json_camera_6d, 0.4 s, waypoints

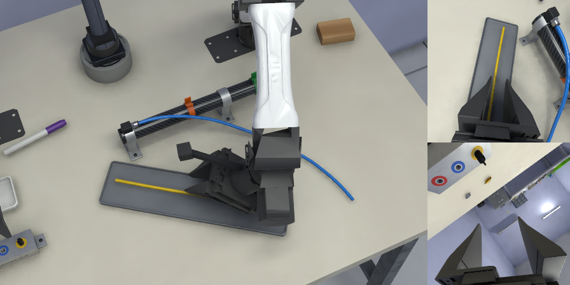R -352 161 1052, 60 80 -4, 79 -60 -15, 75. L -38 70 1194, -56 30 77, 20 -85 48, 29. Camera 1101, -2 -51 -86
{"right": {"position": [-0.352, 0.161, 1.052], "rotation": [0.145, -0.064, 0.987, 0.787, -0.597, -0.155], "gripper": 0.075}, "left": {"position": [-0.038, 0.070, 1.194], "rotation": [-0.802, -0.425, -0.420, 0.199, -0.853, 0.483], "gripper": 0.029}}

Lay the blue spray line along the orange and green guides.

{"right": {"position": [-0.352, 0.161, 1.052], "rotation": [0.145, -0.064, 0.987, 0.787, -0.597, -0.155], "gripper": 0.075}, "left": {"position": [0.053, 0.042, 1.190], "rotation": [-0.800, -0.447, -0.400, 0.225, -0.842, 0.491], "gripper": 0.033}}
